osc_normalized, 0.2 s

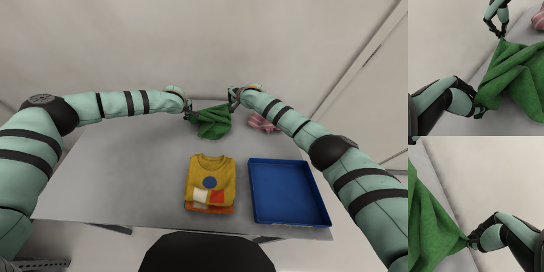R 733 -73 86, 35 1 -94, 85 42 32, 0, tips 13 33 105, 18 42 105, 5 39 105. L 628 120 76, 5 0 -100, -99 10 -5, 0, tips 13 -31 105, 17 -46 106, 3 -42 106. Base. Camera 141 7 560, 61 6 -79, 8 -100 -1

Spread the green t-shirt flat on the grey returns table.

[-0.093, -0.014, 0.148, 0.004, 0.049, -0.018, 1.00, 0.000, 0.000, 0.000, 0.000, 0.000, 0.000, 0.000, 0.000, 0.000, -0.038, 0.063, 0.159, 0.000, -0.009, -0.024, 1.00, 0.000, 0.000, 0.000, 0.000, 0.000, 0.000, 0.000, 0.000, 0.000, 0.000, 0.000, 0.000]
